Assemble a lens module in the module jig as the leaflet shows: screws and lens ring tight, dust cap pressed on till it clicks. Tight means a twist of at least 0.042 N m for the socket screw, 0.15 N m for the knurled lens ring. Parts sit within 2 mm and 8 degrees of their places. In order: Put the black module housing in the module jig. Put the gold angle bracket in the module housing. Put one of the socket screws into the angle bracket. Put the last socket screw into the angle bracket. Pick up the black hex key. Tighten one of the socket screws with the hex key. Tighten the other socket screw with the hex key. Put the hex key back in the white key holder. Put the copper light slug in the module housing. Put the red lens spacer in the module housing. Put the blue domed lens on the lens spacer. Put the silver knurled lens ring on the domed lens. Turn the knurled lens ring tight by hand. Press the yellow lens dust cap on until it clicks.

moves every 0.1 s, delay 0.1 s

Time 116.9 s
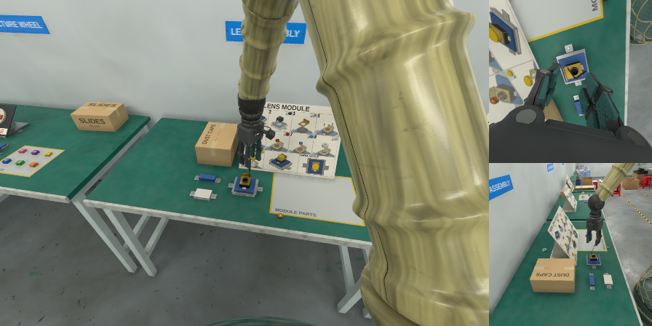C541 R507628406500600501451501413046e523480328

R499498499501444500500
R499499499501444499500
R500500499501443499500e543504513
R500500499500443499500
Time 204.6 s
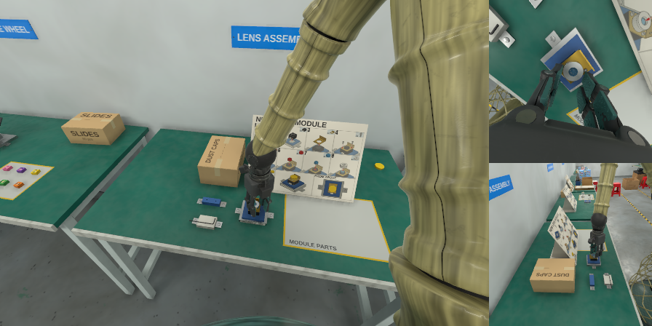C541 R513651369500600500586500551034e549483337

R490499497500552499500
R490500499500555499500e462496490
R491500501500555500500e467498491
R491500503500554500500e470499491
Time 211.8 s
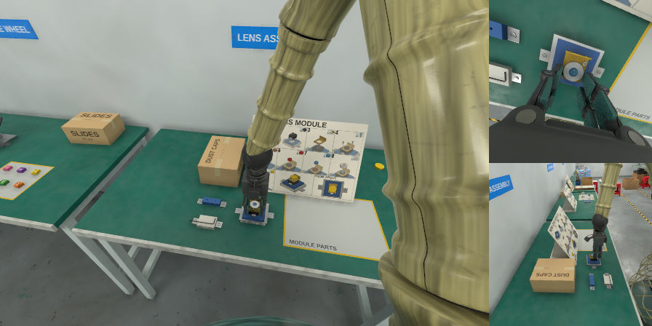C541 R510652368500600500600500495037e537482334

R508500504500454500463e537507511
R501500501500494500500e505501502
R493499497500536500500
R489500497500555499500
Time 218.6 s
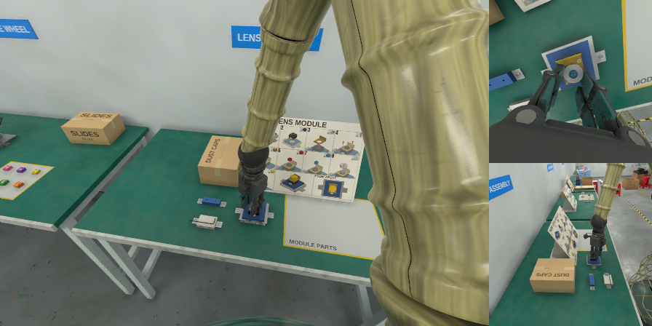C541 R508652370500600500574500433032e528482331

R507500497500450501500
R507500498500449501500
R507499499500449500500e535504510
R506499500500455500463e533504510
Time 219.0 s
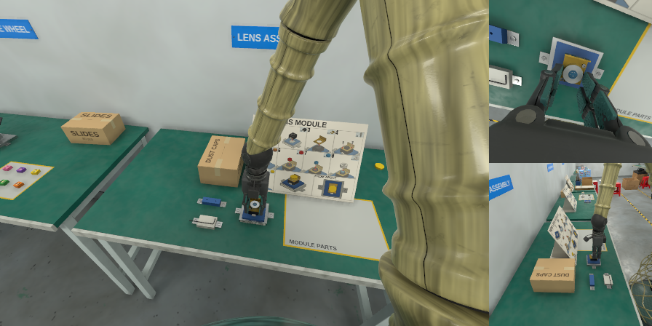C541 R511652369500600500600500502037e542482335

R502500500500487500500e510502503
R497501499500521500500
R494501499500536499500
R494501500500540499500
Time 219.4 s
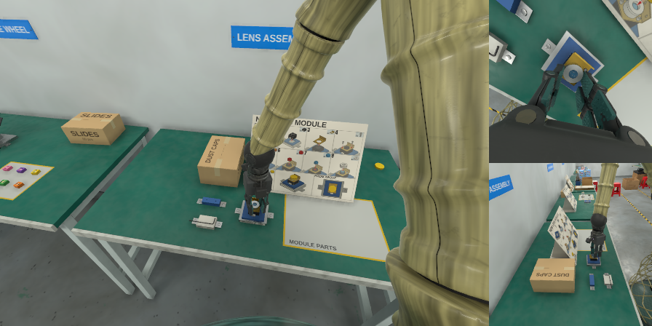C541 R511651369500600500600500508032e540482335

R494501501500540500500
R495501501500540500500
R495501502500540500500
R496501503500538500500e482501496
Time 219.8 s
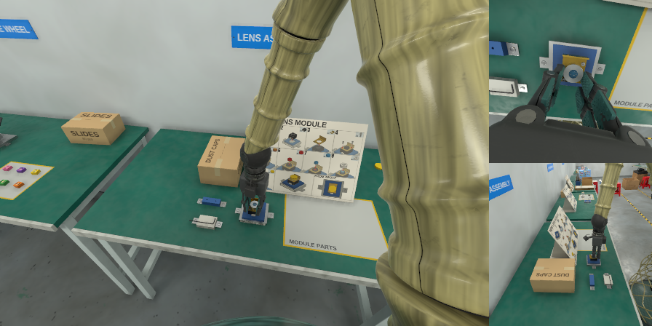C541 R509651370500600500591500460032e532481332

R497501502500525500500
R499501501
hold
hold
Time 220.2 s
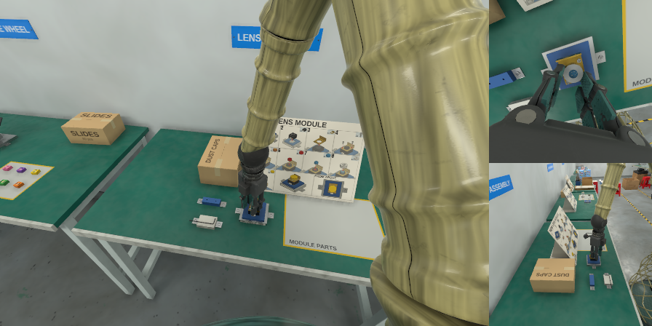C541 R508651370500600500572500431032e527482331

R500501500500502500500
R501501500500494500510
R503501498500474500505
R505501496500457500500
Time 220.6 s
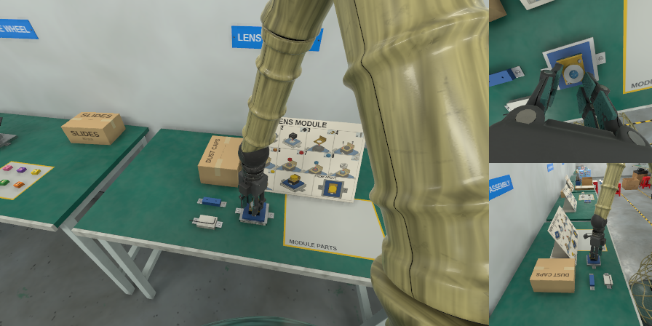C541 R509652370500600500583500444042e529482332

R507500497500450501500
R507499498500449500500e536503511
R506499500500450500500e536504511
R505500501500464500463
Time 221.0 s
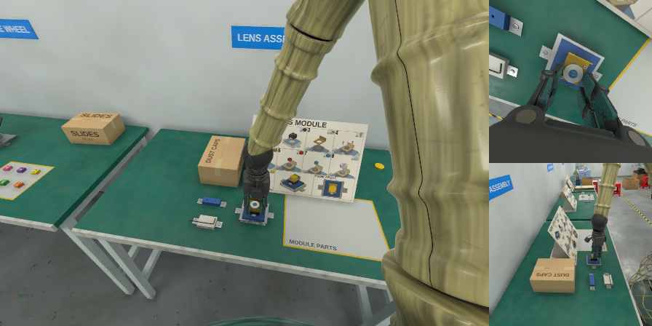C541 R511652369500600500598500518037e544483336

R500500500500498500500
R496500499500527500500
R494500499500538499500
R494500500500540499500
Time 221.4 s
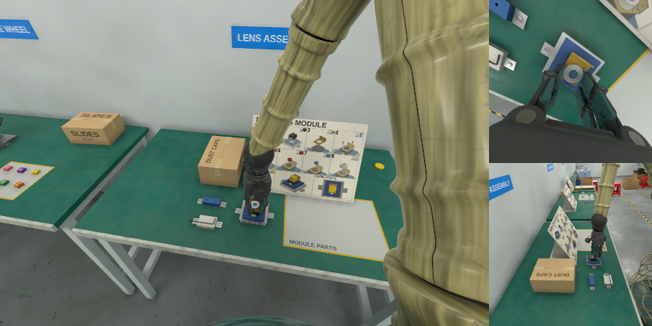C541 R511652369500600500600500496032e539482335

R494500501500540500500
R495500502500540500500
R495500503500539500500
R496500503501533500500
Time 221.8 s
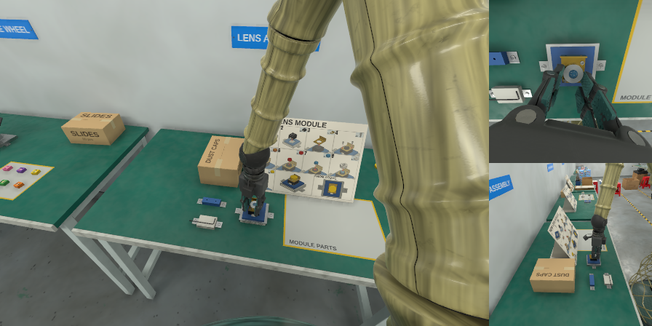C541 R508652370500600499582499442033e528482332

R498500502501519500500
hold
hold
hold
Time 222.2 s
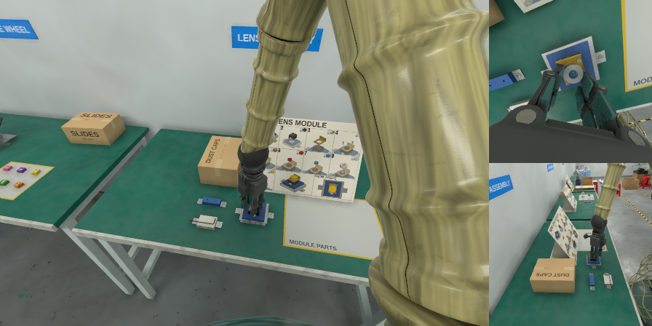C541 R508652370500600500571500430032e525482331

hold
R500500499500497500510
R500499499500495500506
hold
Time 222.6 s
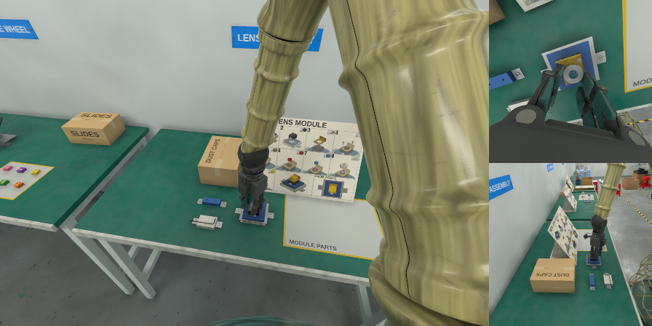C541 R508652370500600500573500432041e526482331

R500500499500499500500
hold
R500500500
Re506500502
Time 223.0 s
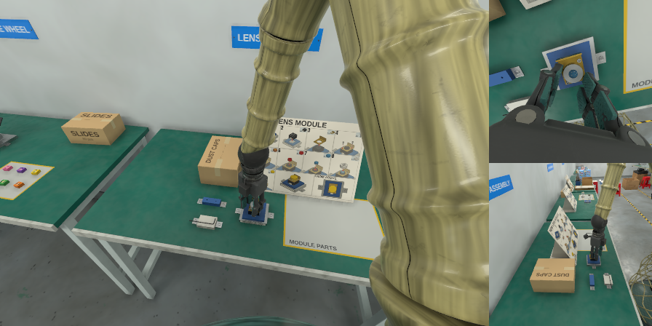C541 R508652370500600500574500433038e526482331

hold
hold
hold
hold
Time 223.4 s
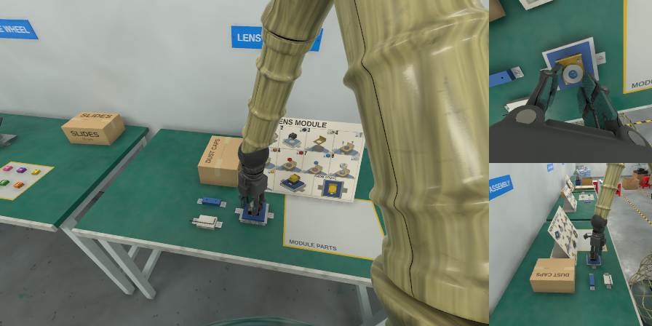C541 R508652370500600500574500433038e527482331

R501487500
R506475499500500500503
R526475497
R547483495500500500507
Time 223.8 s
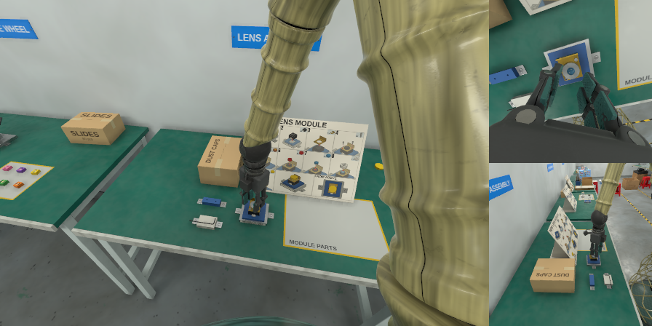C541 R510645370500600500574500433041e530478327

R559492496
R562498496499499500503
R562500495
R562500494500500500503
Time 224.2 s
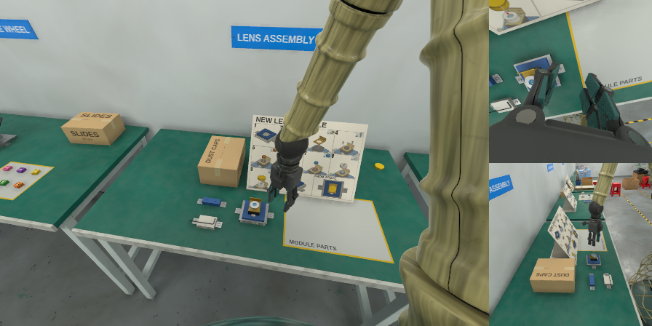C541 R539642368499600500575500434048e554473324

R563500494
R563500495500500499503e544500492
R563500496e543500490
R563500495500499499504e542501489
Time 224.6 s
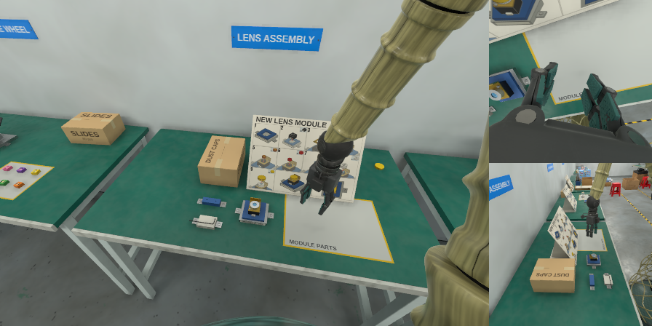C541 R567642365499600500575501434055e576473320

R563499495e542502487
R563499495500500498503e542503485
R563500495500500498500e541504483
R562500496500500499503
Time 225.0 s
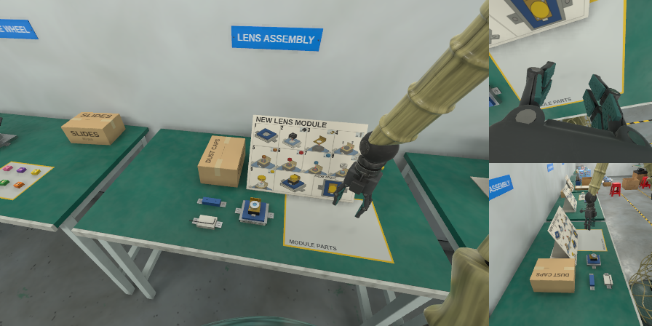C541 R591642363499600500575501434062e591474315

R563499496500500499500
R563499498500499499503
R560499509
R556499523e533517495
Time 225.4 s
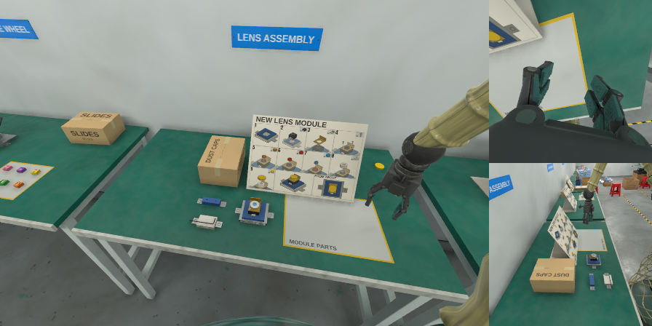C541 R621642363498600500576501435068e615479305

R544500540e526521507
R533500552e517523518
R526500558e512525524
R523499560e511526526
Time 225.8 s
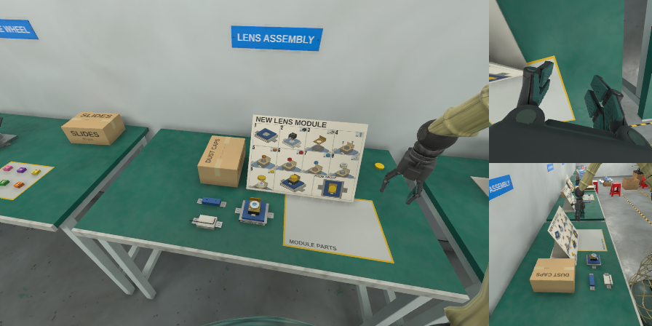C541 R637642383499600499576500435068e625489310

R523499560501499499500e509528527
R523499560e508530528
R522499560e507532528
R522499561e505534530
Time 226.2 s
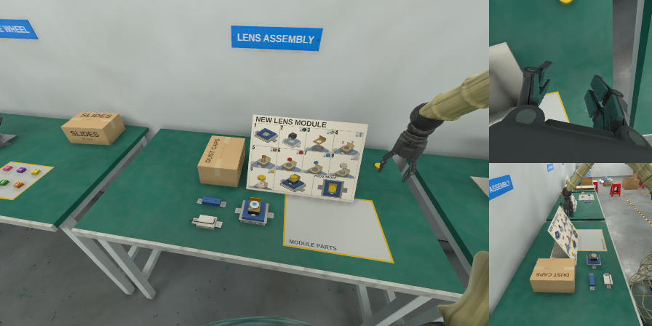C541 R647642409499600499577500436068e629503322

R522500560e503537531
R521504558
R518516548
R513528536
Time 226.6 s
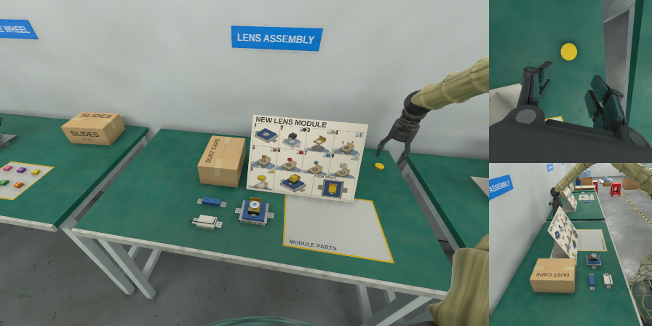C541 R656644430499600498577499436068e630516333

R506530519502499499500
R501524507
R498512500
hold
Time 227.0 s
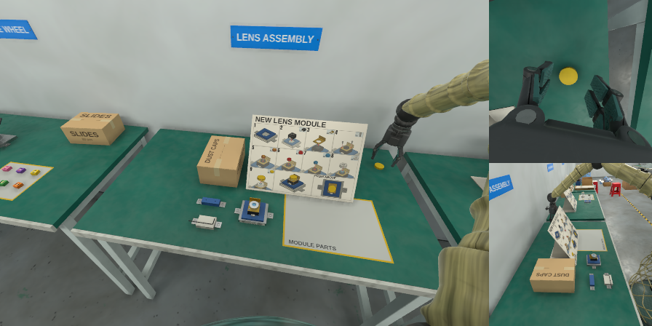C541 R658656437500600499577500436068e628529342

R497497500501500500500
hold
hold
hold
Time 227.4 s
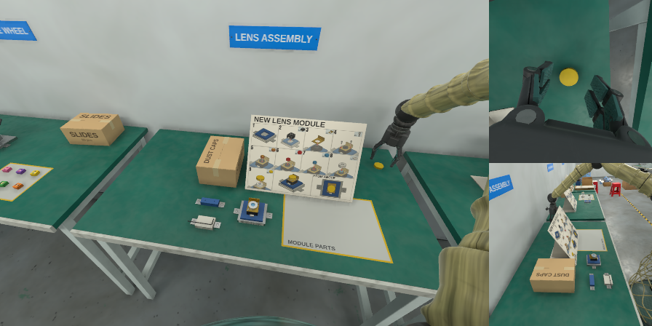C541 R656656437500600500577500436068e626528341

R498499499
hold
hold
hold
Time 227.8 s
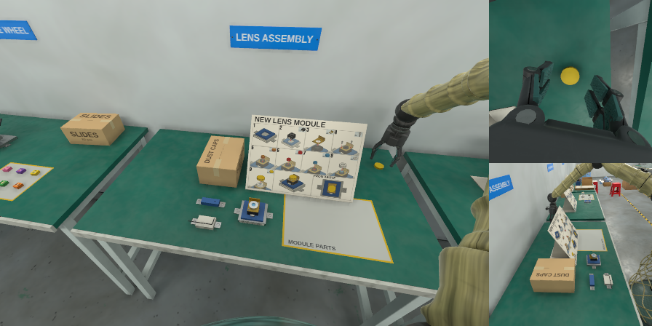C541 R657655437500600500577500436068e628528342

hold
R502502499
hold
hold
